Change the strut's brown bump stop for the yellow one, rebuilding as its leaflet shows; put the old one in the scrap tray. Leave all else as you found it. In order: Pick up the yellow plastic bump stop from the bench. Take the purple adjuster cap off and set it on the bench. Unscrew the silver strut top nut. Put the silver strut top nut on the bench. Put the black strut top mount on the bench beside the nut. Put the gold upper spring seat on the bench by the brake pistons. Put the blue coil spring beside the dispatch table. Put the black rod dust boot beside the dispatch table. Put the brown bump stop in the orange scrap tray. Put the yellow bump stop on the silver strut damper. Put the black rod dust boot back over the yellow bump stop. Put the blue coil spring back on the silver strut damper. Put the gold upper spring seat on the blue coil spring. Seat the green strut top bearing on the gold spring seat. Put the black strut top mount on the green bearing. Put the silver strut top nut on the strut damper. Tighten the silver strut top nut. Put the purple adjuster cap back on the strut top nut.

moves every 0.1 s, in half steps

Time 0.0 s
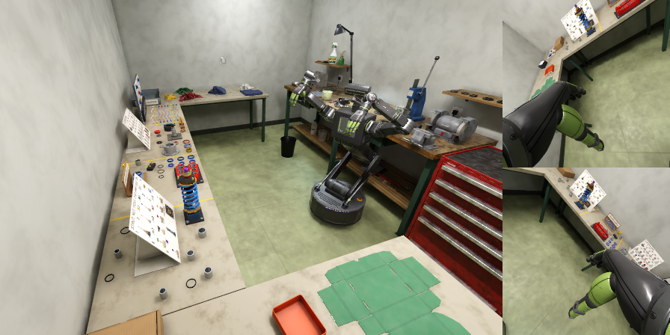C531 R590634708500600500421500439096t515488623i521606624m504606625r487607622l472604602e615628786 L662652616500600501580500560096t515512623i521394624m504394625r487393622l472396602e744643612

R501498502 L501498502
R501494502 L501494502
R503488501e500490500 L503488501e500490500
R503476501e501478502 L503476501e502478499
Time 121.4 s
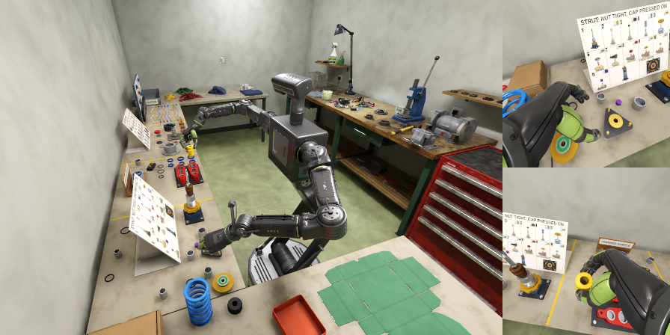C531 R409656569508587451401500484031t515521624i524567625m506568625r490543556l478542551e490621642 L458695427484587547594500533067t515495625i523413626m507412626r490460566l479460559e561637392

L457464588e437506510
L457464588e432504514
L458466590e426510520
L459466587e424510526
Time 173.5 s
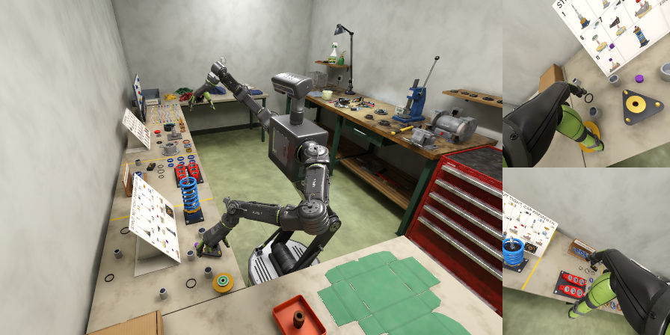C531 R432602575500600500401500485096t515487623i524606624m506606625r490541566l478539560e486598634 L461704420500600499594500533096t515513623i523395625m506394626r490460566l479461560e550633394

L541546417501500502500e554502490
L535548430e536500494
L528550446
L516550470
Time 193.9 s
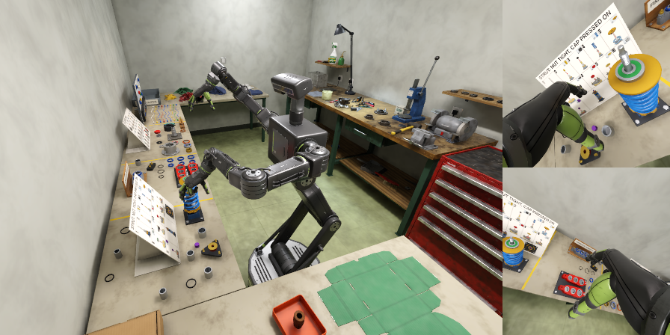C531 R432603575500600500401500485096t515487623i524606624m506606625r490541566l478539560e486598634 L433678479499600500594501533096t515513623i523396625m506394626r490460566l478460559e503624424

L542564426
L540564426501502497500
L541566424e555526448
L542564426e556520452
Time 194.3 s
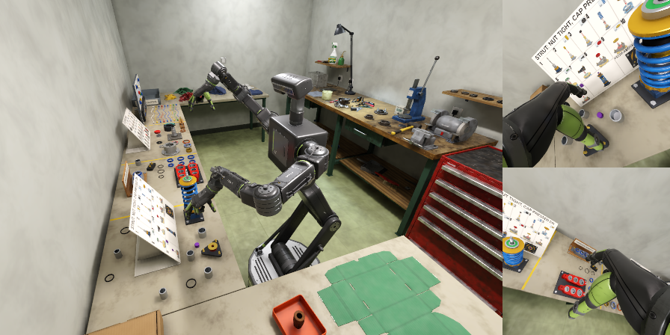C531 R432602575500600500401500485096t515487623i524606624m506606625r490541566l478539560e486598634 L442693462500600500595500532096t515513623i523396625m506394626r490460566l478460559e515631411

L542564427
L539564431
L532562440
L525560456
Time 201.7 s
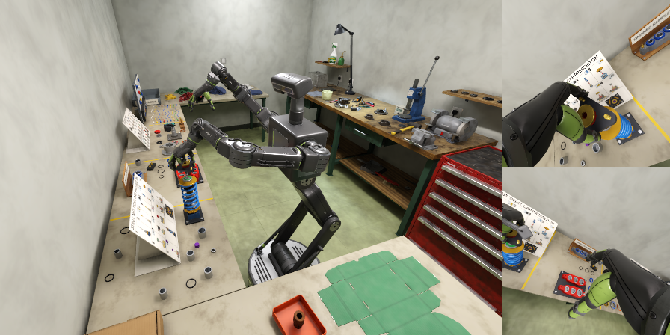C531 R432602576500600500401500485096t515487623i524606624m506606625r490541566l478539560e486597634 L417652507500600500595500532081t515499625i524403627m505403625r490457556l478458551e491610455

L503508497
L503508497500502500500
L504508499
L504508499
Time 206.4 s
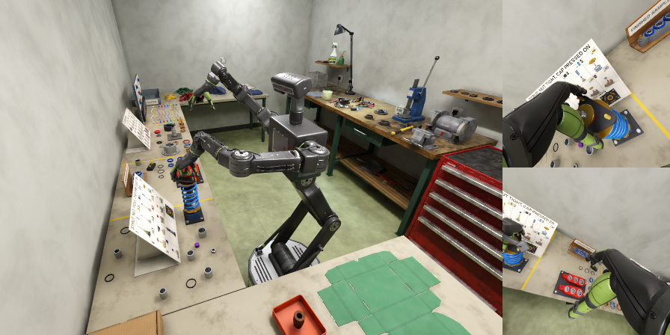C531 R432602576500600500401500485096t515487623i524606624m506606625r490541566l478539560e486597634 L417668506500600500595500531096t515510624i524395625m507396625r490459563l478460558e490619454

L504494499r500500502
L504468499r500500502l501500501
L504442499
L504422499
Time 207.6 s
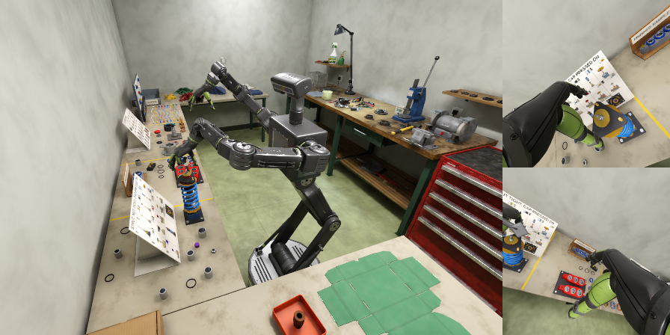C531 R432603576500600500401500485096t515487623i524606624m506606625r490541566l478539560e486597634 L418651504499600500595501531091t515506625i524400626m507399625r490459566l478461560e491610453

L536512439t500487500i500511500m500512500
L543530429t500490500i500509499m500512500
L543548429t500489500i500509499m500512500
L541560434t500493500i500511500m500512500
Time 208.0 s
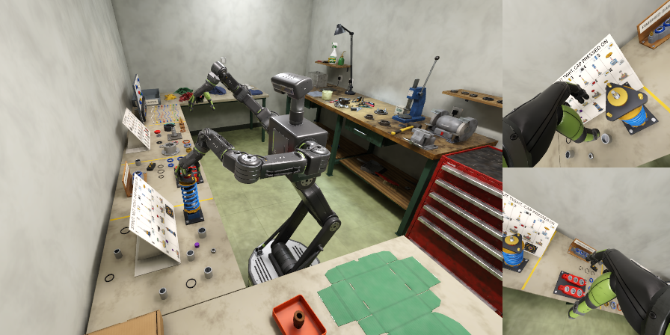C531 R432602575500600500401500485096t515487623i524606624m506606625r490541566l478539560e486597634 L427659489499600500595501531061t515491625i524414625m507415626r490459566l478461560e496614436

L539570440499498498500t500495500i500511500m500505500e530532439
L536572445t500497500i500505500m500505500
L536572443t500497500i500503500
L537572442t500497500
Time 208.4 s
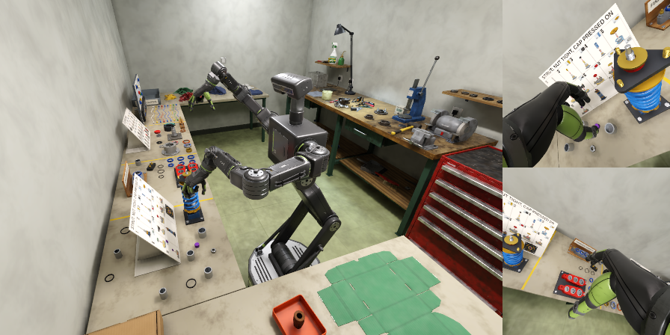C531 R432603576500600500401500485096t515487623i524606624m506606625r490541566l478539560e486598634 L435675477500600500595500532050t515487625i524422625m507422626r490459566l478461560e503622423

L539574440t500501500i500501500
L537572440t500493499i500504499m500504499l500500499
L536570443t500498500i500501500m500501500l501500500e542534460
L536572443t500493499i500503500m500503499l501500499e545530461
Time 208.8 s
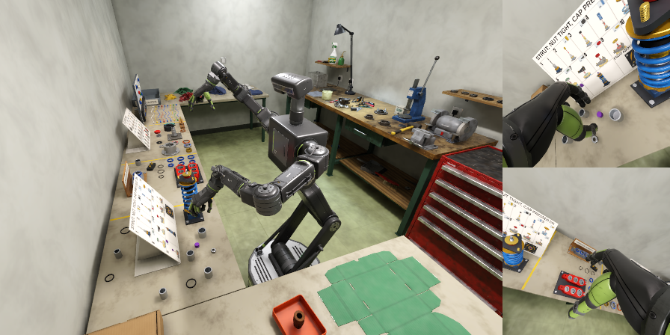C531 R432602575500600500401500485096t515487623i524606624m506606625r490541566l478539560e486597634 L443692464500600500595500532044t515483624i524424625m507424625r490459566l479461559e513630413

L536572443t500501500i500498500m500498500l500500501e544530465
L537574442i500499500e547530466
L536570443
L534570444500498500500
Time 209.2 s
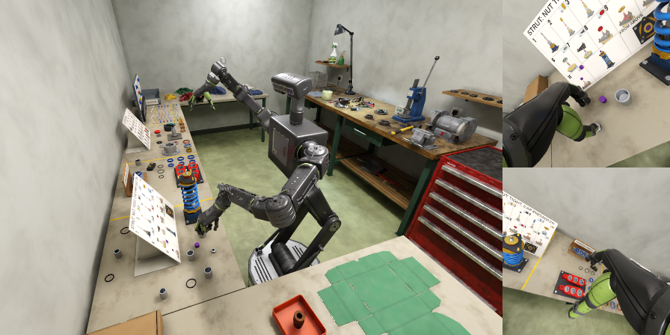C531 R432602576500600500401500485096t515487623i524606624m506606625r490541566l478539560e486598634 L451708452500600500595500532045t515483624i524423625m507423625r490459566l478461560e523637406

L528570452
L521564466
L514554482
L508542493e501516504
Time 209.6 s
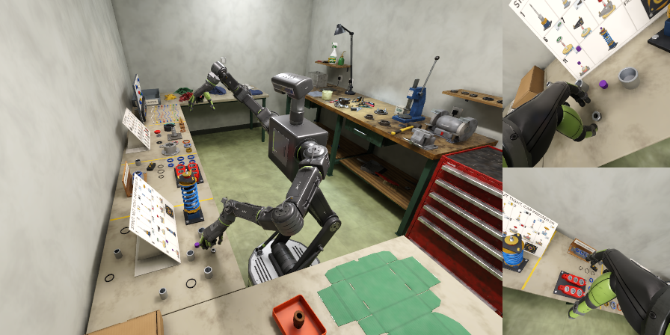C531 R432602575500600500401500485096t515487623i524606624m506606625r490541566l478539560e486598634 L455722445500600500594500533045t515483624i524423625m507423625r490459566l478461560e530644404

L504522499
hold
hold
L502498499
L502500499t500495500i500505500m500505500
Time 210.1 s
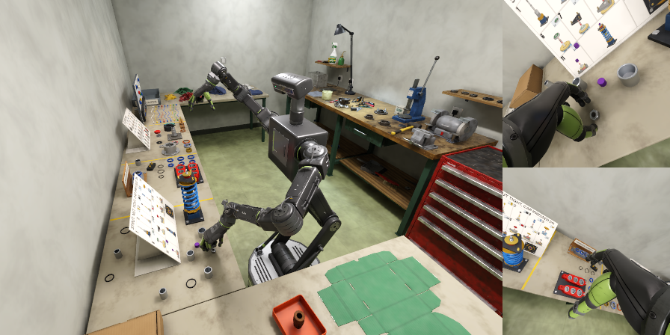C531 R432602575500600500401500485096t515487623i524606624m506606625r490541566l478539560e486598634 L455724445500600500594500533045t515483624i524423625m507423625r490459566l478461560e529645404

L500512500
L497524499t500495500i500505500
L497526499t500496500i500504500m500504500
L499518498t500497500i500504500m500504500
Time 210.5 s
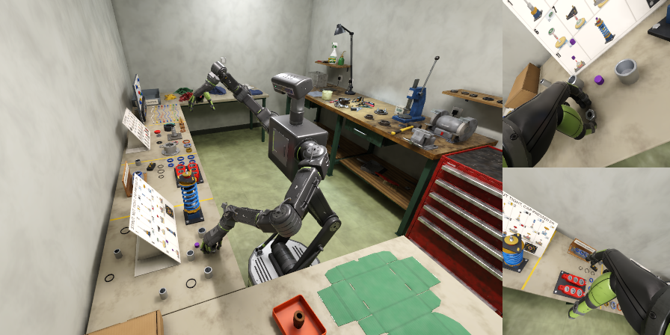C531 R432602575500600500401500485096t515487623i524606624m506606625r490541566l478539560e486598634 L454729445500600500594500533033t515477624i524430625m507429625r490459566l478461560e529647405

L501508497t500497500i500504500m500504500
Lt500496500i500504500m500504500
Lt500496500i500504500m500504500
Lt500496500i500504500m500504500
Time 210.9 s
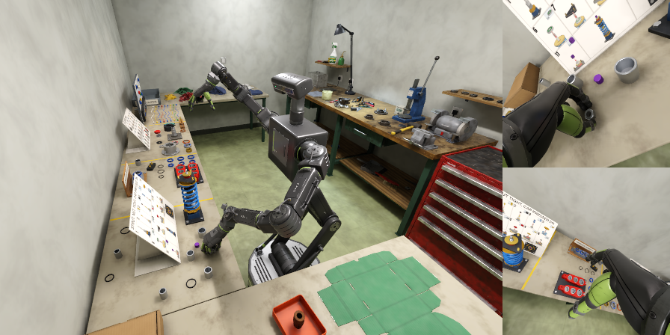C531 R432602575500600500401500485096t515487623i524606624m506606625r490541566l478539560e486598634 L454730445500600500594500533024t515473624i524435625m506434625r490459566l478461560e529648406

Lt500496500i500505500m500504500
Lt500496500i500505500m500504500
Lt500496500i500505500m500504500
Lt500501500i500499500m500505500
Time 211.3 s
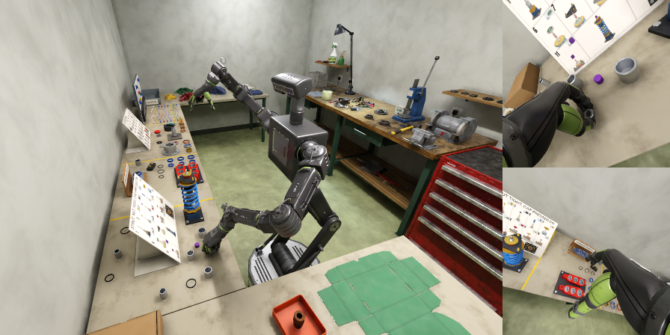C531 R432602576500600500401500485096t515487623i524606624m506606625r490541566l478539560e486598634 L454730445500600500594500533018t515471625i524439626m507438625r490459566l478461560e529648406

L502496499t500495498i500502499m500501499l501500499
L502480499t501488497i499505498m500503498r500500498l501499498
L501460502t501485496i499506498m499503498r500500497l501500497
L497440510500498500500t501488497m499505498l501500497e495470493
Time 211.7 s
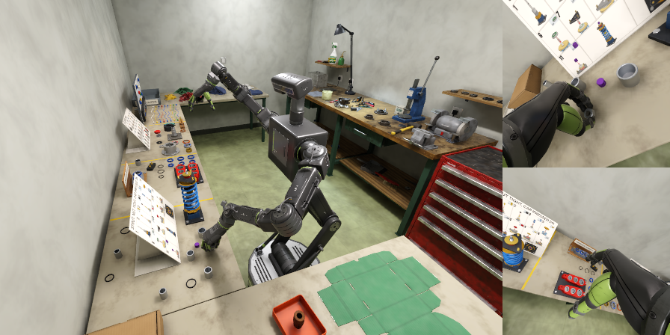C531 R432602575500600500401500485096t515487623i524606624m506606625r490541566l478539560e486598634 L454724445500600500594500533016t515469624i524439625m506437625r490459563l479461558e529646405

L492426518500496500500i499506498m500506498r500500497l501500497e486462497
L483418533500494500500r500500497e469466510
L475420546500492500500l500500498e459474521
L472422554500490500500t501489497r500500497l500500498e451472528
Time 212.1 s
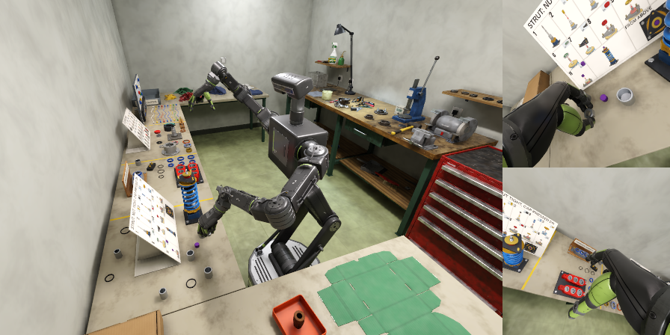C531 R432602575500600500401500485096t515487623i524606624m506606625r490541566l478539560e486598635 L449707454500600500592500538016t515469624i524439625m507438625r490459560l479461555e523639406

L471420557500488500500e446472536
L471420557500488500500r500499497l500499498e445468541
L471420557500488500500e447468545
L470420555500490500500e451466545
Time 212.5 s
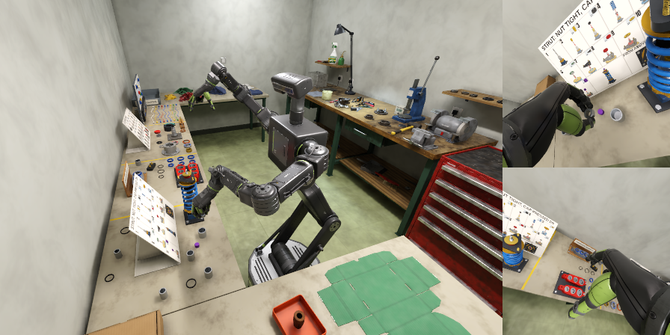C531 R432602576500600500401500485096t515487623i524606624m506606625r490541566l478539560e486597635 L441689466500600500589500546016t515469624i524439625m507438625r490459557l479460553e511632415

L471420557500490500500r499499498l500499499e453462549
L470420555500488500500e452462558
L472422554500488500500e456462558
L471420557501488502500r500499499l500499499e459460566
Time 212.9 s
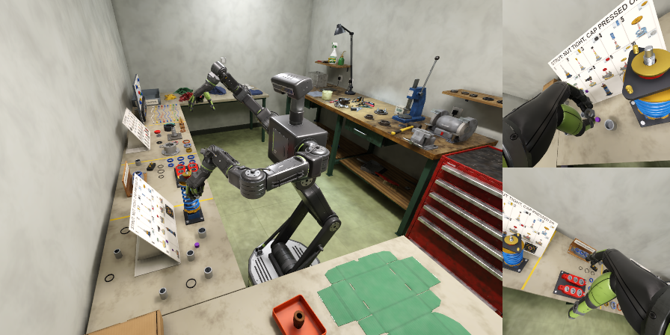C531 R432602576500600500401500485096t515487623i524606624m506606625r490541566l478539560e486598634 L434672479500600500584500554016t515469624i524439625m507438625r490458556l478459552e501624427

L471420557501490502500e462462569
L473420556500490500500e468460571
L472420554500488500500e471456578
L472430554500490500500e477462578
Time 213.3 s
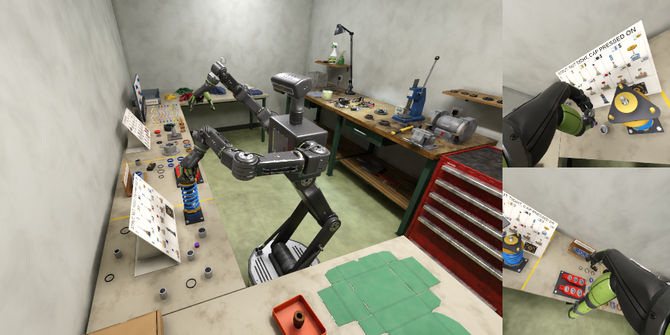C531 R432603576500600500401500485096t515487623i524606624m506606625r490541566l478539560e486597634 L427655491500600500579500561016t515469624i524439625m507438625r490457556l478458551e494614442

L472442554501490502500e482458580
L471462557501490502500e488458584
L470480559501492502500
L475500546501494502500
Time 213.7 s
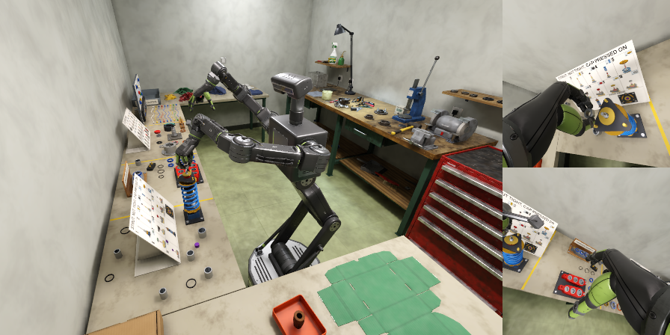C531 R432602576500600500401500485096t515487623i524606624m506606625r490541566l478539560e486597634 L420649504500600500575500566016t515469624i524439625m507438625r490457556l478458551e490607461

L484512530t501488497i499506499m499507497
L494510511
hold
hold
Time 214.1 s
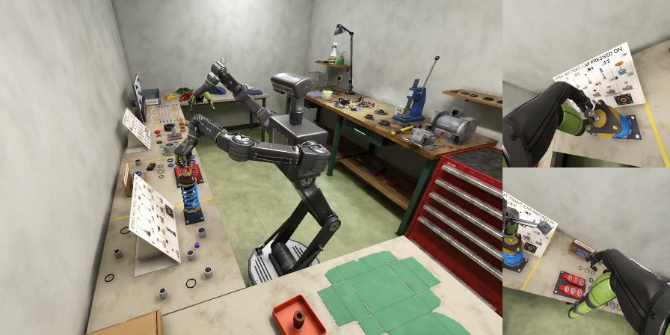C531 R432602575500600500401500485096t515487623i524606624m506606625r490541566l478539560e486597634 L418651507500600500575500567015t515469624i524440626m506438625r490457556l478458551e489608466

L506498498500498500500
hold
hold
hold
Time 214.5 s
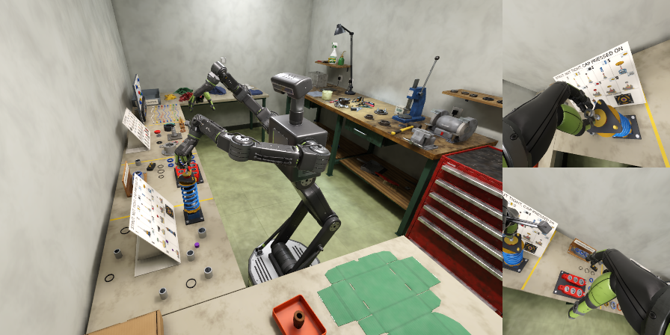C531 R432602576500600500401500485096t515487623i524606624m506606625r490541566l478539560e486597634 L418651507500600500574500567015t515469624i524440626m506438625r490457556l478458551e489609467

L504502499
L504506499
L504508499
L504508500
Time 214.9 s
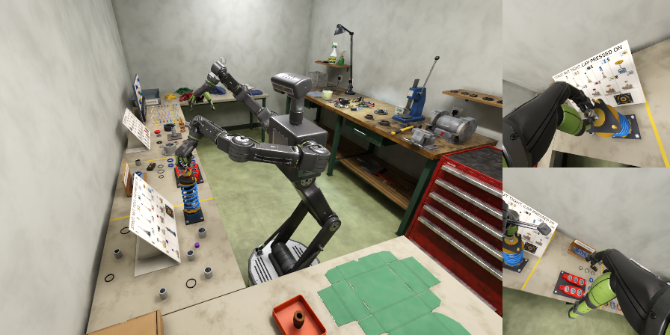C531 R432602575500600500401500485096t515487623i524606624m506606625r490541566l478539560e486597634 L418653507500600500574500567015t515469624i524440626m506438625r490457556l478458551e489609466

L504508500
L504508500
L504510499
L504510499
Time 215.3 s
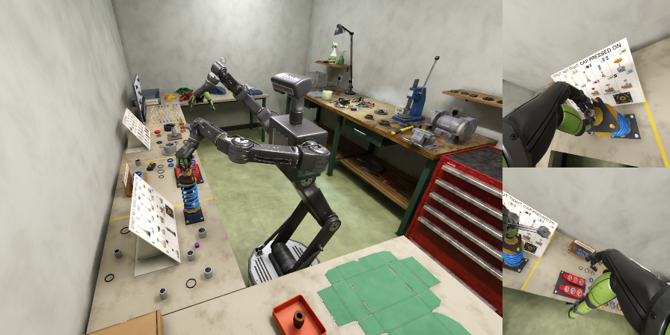C531 R432602576500600500401500485096t515487623i524606624m506606625r490541566l478539560e486597634 L418655507500600500574500567015t515469624i524440626m506438625r490457556l478458551e489611466

L504508499
L504508499
L504508499
L504508499
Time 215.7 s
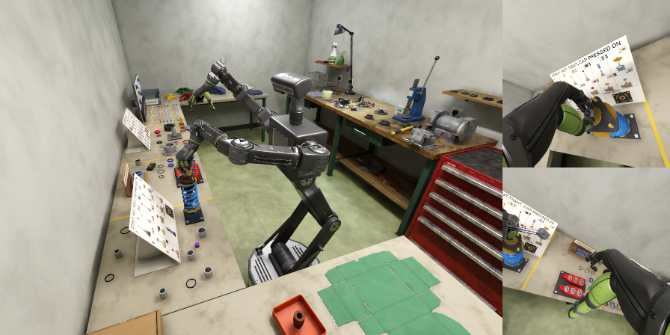C531 R432602576500600500401500485096t515487623i524606624m506606625r490541566l478539560e486597634 L418658507500600500574500567015t515469624i524440626m506438625r490457556l478458551e489612466

L504508499
Lt500490497
L503502501t500488496i498506497
L504498499t500486496i498508497m500508497
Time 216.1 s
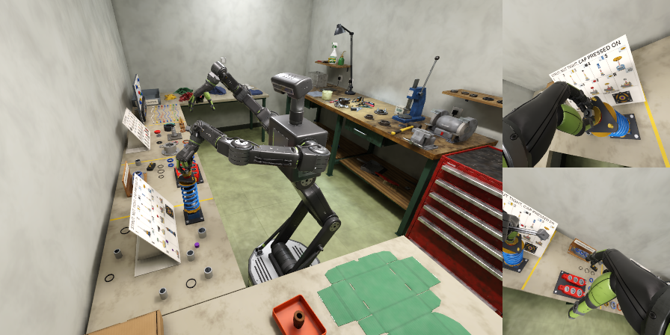C531 R432602576500600500401500485096t515487623i524606624m506606625r490541566l478539560e486597634 L418658507500600500574500567015t515469624i524440625m506438625r490457556l478458551e489613466

hold
Li499507498
hold
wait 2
L503498501500536500500
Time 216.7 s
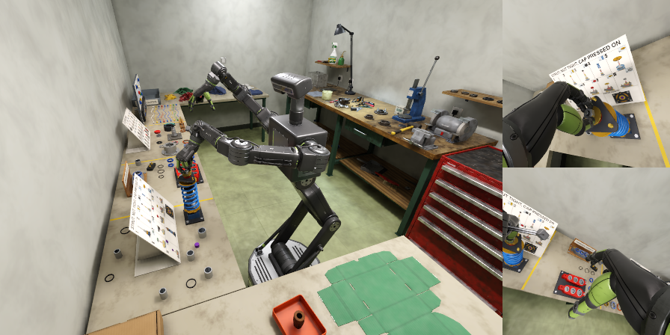C531 R432603576500600500401500485096t515487623i524606624m506606625r490541566l478539560e486597634 L418658507500600500576500565014t515468624i524440625m506438625r490457556l478458551e489613466

L503498501500572500500
L504498499500586500500t501488496
L504498499500580500500t501490497i499505498m500506497e514510432
L504498499500548500500
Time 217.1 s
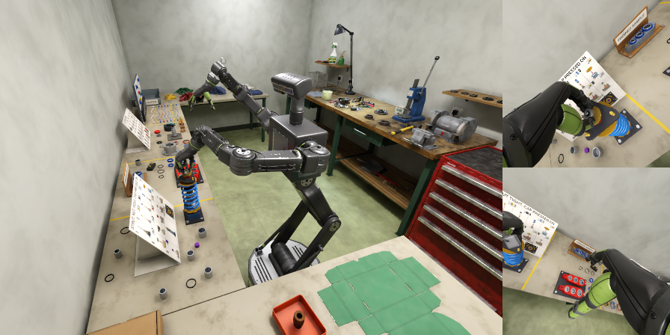C531 R432602575500600500401500485096t515487623i524606624m506606625r490541566l478539560e486597634 L418658507500600500599500512015t516469624i524440625m506438625r490457556l478458551e491614450

Lt500487496i499506498m500507497
Lt500486496
hold
Lt500490497i499505499m500505498
Lt500497499i499502499m500502499
Lt500501500i500499500m500499500
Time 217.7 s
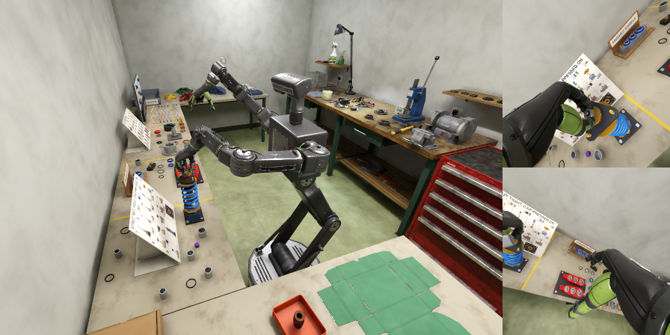C531 R432602576500600500401500485096t515487623i524606624m506606625r490541566l478539560e486597634 L418658507500600500600500509016t515470624i524440625m506438625r490457556l478458551e491615449

Lt500503500i500497500m500497500
Lt500505500i500495500m500495500
Lt500514500i500484500m500486500r500501504l500502504
Lt500511500i500487500m500489500r500501503l500501503
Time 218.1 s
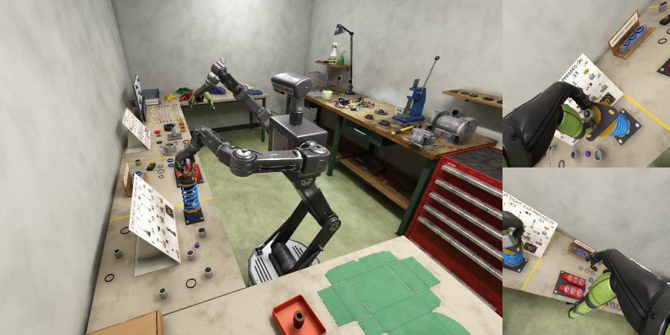C531 R432602576500600500401500485096t515487623i524606624m506606625r490541566l478539560e486597634 L418658507500600500600500509035t515479624i524429625m506428625r490458558l478459553e491615449

Lt500507500r500502507l501502506
Li500497500r500501504l501500503
L502498499l500500503
Lr500500502l500500502
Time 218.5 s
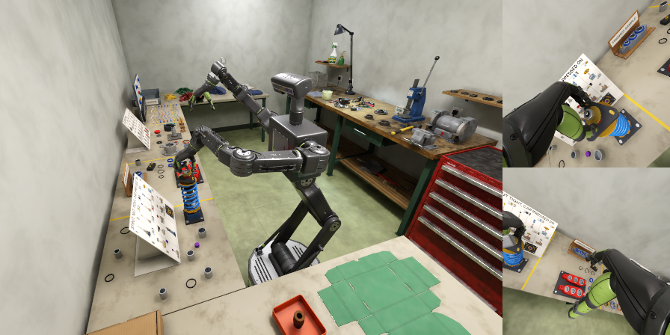C531 R432602576500600500401500485096t515487623i524606624m506606625r490541566l478539560e486597634 L418658507500600500600500509044t515483624i524424625m506424625r490459562l478460557e491615449

L499498498r500500502
L495498498r500500502
L490498497r500500502l501500501
L488496496
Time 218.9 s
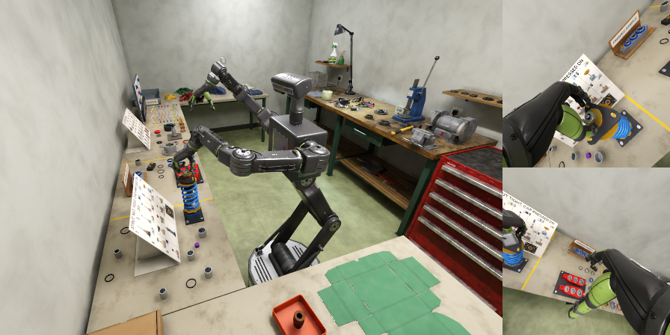C531 R432602576500600500401500485096t515487623i524606624m506606625r490541566l478539560e486597634 L416658507500600500600500509044t515483624i524424625m506424625r490459565l479460559e491615450

L488496498
L488498496l500501501
L489498487
L488498481t500496500
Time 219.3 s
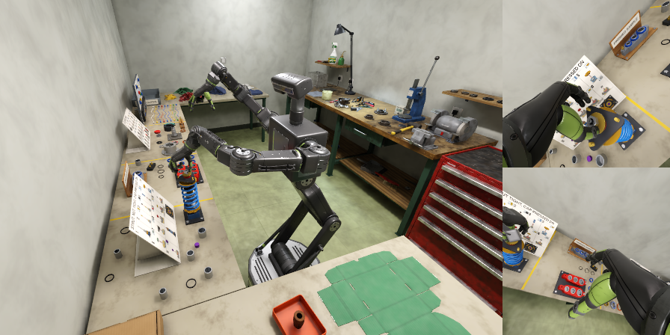C531 R433602576500600500401500485096t515487623i524606624m506606625r490541566l478539560e486597634 L414658506500600500600500509050t516489625i524424625m506424625r490459566l479461560e491615451

L485498478t499493499
L483498483t498490499
L481500495t499486499
L483498507t501484499
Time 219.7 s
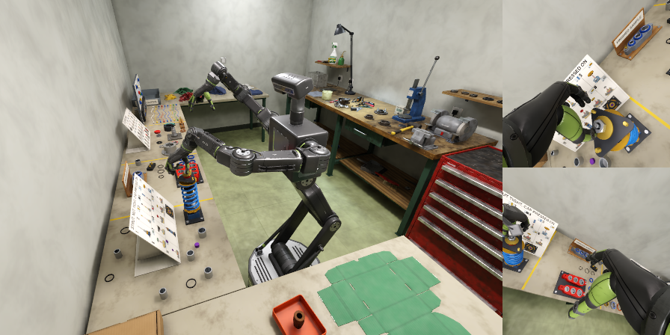C531 R432602575500600500401500485096t515487623i524606624m506606625r490541566l478539560e486597634 L410658503500600500600500509049t509488624i524424625m506424625r490459566l479461560e490616452

L488496520t505484499
L498496527t508489500
L508498527t508495500
L515498522t507502501
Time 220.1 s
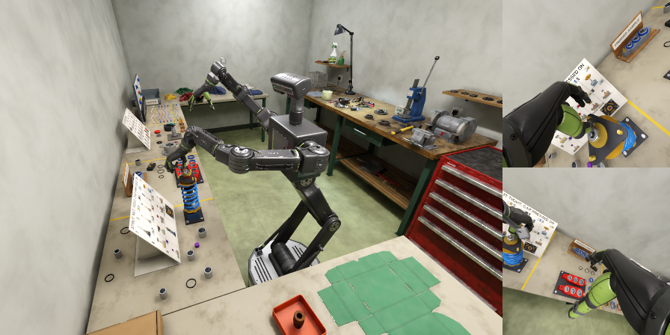C531 R432603576500600500401500485096t515487623i524606624m506606625r490541566l478539560e486598634 L409658508500600500600500509034t516473623i524424625m506424625r490459566l479461560e489616456

L520498512t504506501
L521496498t499508501
L519498488t497508501
L514498482t495509501
